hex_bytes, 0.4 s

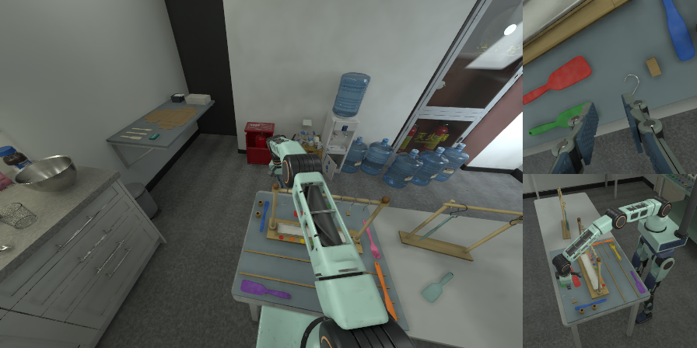R 135 700 650, 26 96 -12, -89 28 35, 33. Base. Camera 1598, 0 67 74, 100 0 0

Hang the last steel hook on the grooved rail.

7328F4A964CE84CAD3C31800800800
